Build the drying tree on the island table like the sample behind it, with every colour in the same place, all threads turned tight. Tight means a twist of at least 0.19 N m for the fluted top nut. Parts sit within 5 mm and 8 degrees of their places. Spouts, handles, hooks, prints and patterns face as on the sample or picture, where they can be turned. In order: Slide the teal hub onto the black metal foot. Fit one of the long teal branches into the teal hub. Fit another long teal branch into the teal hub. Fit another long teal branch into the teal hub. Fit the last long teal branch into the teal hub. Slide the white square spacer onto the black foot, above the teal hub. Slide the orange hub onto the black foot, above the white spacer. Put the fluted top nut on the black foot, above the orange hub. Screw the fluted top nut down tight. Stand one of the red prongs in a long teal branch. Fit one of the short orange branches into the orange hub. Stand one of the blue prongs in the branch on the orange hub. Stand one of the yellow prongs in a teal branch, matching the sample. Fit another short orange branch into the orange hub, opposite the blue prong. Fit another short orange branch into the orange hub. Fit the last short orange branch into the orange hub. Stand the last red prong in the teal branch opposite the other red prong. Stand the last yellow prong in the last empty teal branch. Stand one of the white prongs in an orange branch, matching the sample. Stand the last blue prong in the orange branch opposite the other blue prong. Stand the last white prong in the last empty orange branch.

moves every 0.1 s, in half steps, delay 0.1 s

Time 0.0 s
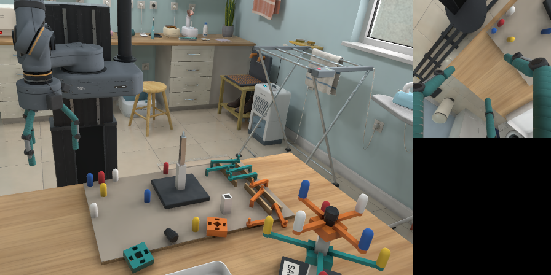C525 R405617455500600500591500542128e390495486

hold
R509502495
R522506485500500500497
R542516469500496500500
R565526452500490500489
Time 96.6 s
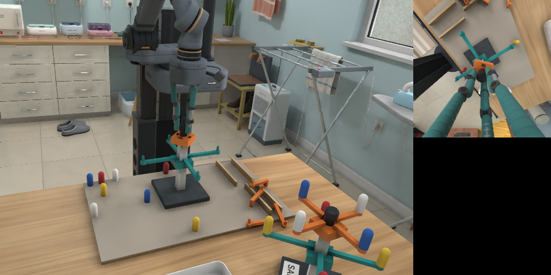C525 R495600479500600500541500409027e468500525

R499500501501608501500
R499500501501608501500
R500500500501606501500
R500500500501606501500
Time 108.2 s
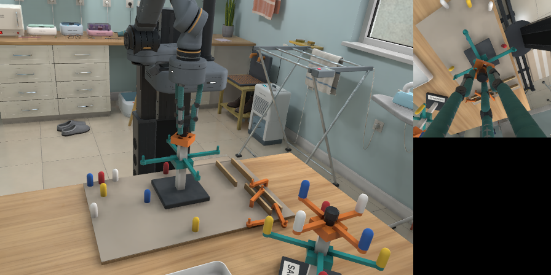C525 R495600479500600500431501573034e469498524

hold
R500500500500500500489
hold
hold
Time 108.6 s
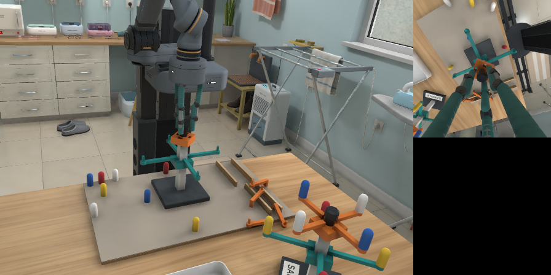C525 R495600479500600500431501572033e469498524

hold
hold
hold
R500500500500524500496
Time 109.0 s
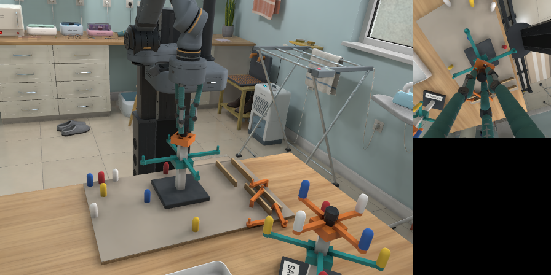C525 R495600479500600500431501572027e469498524

R500500500500566500500
R500500500501596501500
R500500500501604501500
R500500500500604500500e497506503
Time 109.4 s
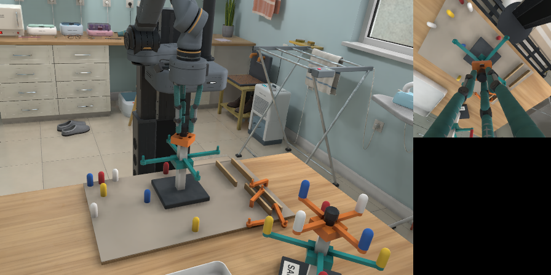C525 R495600479500600499477501597027e469498524

R500500500500604500500
R500500500501604501500
R500500500501604501500
R500500500500604500500
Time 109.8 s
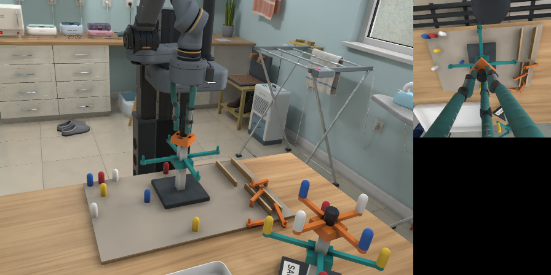C525 R495600479500600499553500585027e469498525

R500500500500604500500
R500500500500604500500e497508503
R500500500500604500500
R500500500500604500500
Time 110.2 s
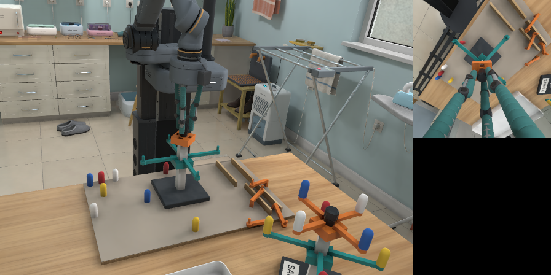C525 R495600480500600500598500522027e469499525

R500500500500606500500
R500500500500606500500
R499500501500608500500
R499500501500608500504
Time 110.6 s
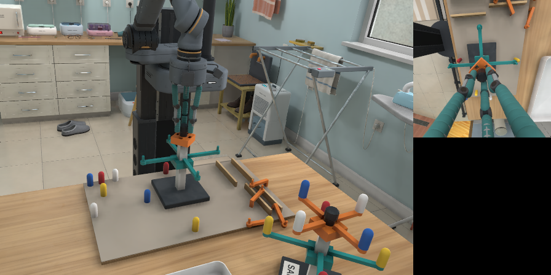C525 R495600479500600500579500439027e469499525

R499500501499610501500e497506506
R500502500501586501500
R500502500500544500500
hold
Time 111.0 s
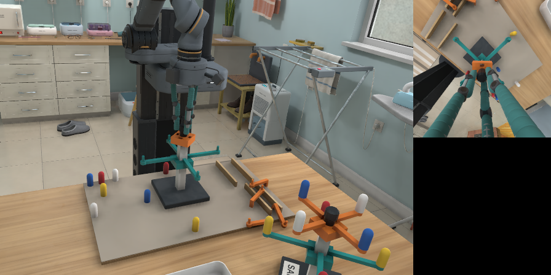C525 R495601479500600500535500406027e469500525

R499500501500506500500
hold
hold
hold
R500500500500504500510
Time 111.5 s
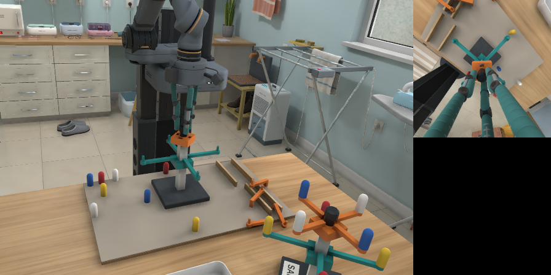C525 R495601479500600500534500406026e469500525

R500500500500504500509
hold
R500500500
R500490500
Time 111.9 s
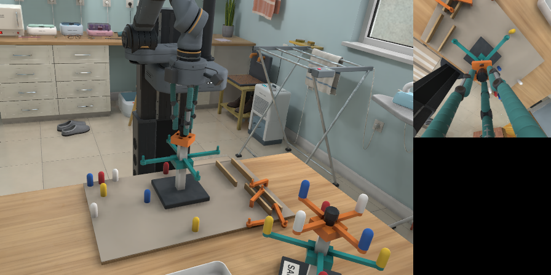C525 R495601479500600500532500405036e469500525

R500470500
R500450500
R500434500
R500432500
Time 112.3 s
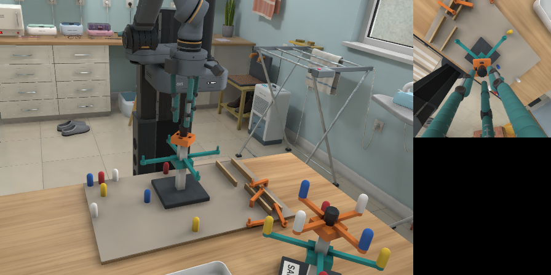C525 R494590480500600500532500405036e467497528

R500444500
R501464499
R501484499501500501500
hold
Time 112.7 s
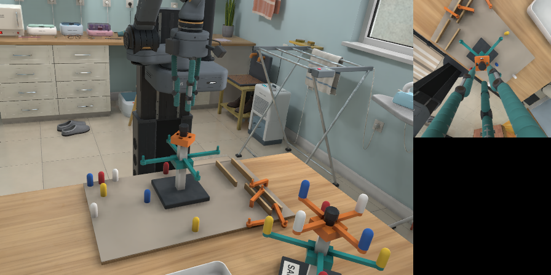C525 R495582480500600500532500405036e466494529

hold
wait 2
R500500500
R497500497
R495498494
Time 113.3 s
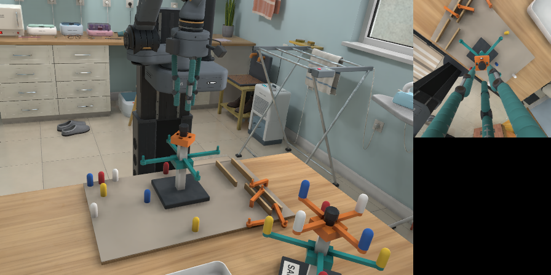C525 R494582479500600500532500405036e467495529

R492498491501502499500
R490498490500504497500
R489498488
R486498485499502499500e497494491
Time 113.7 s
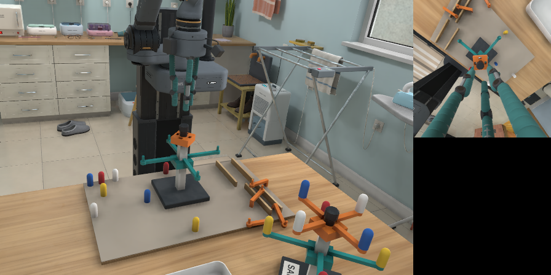C525 R493581477501600500530500405036e465495528

R485498484500504497500e499488490
R485498484e499490490
R483496485501504499500e497494491
R481496485500506497500e499492493
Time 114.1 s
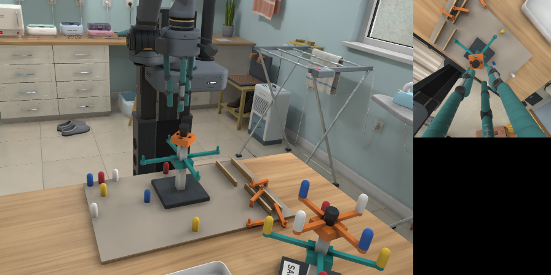C525 R489581474503600501528500404036e465493526

R481496482500506497500e500492494
R484496483500506497500e500492494
R483496485500506497500e502492496
R481496488497508497500e504490499
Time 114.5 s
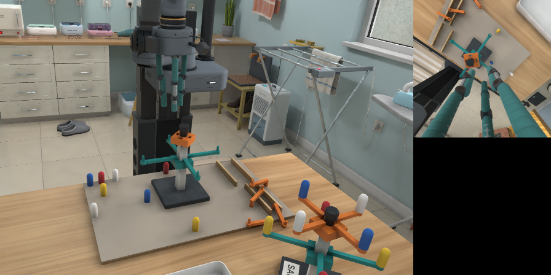C525 R485580470506600501524499403036e465491524

R482496490497508497500e506490500
R483496491499508496500e508492500
R485496492499508496500e511492503
R486496494497508497500e514492506
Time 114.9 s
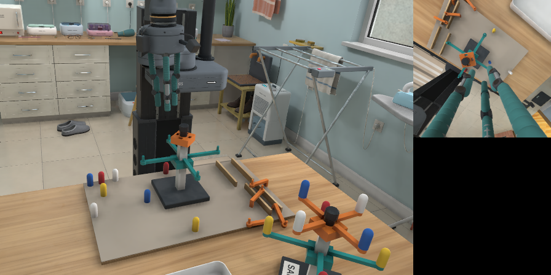C525 R481579468509600499518498402036e466489525

R486496500497508497500e515492508
R487496504497508497500e518494510
R491498505497508497500e522494512
R494498508497510497500e525494515
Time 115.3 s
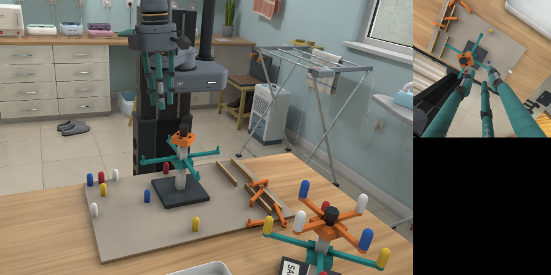C525 R479578468512599497512495401036e469488527

R494498511497510497500e528494518
R494498517497510497500e531494521
R497498520496510498500e533494524
R498498521497510500500e535494525
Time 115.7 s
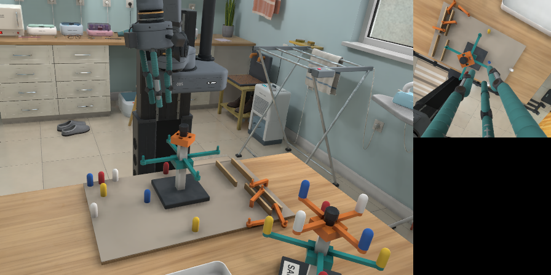C525 R477578471515599493504492400036e477486532

R501498524497510500500e535496525
R502500526496508498500e536496529
R503502530496508498500e537498528
R503500533496510498500e539498529
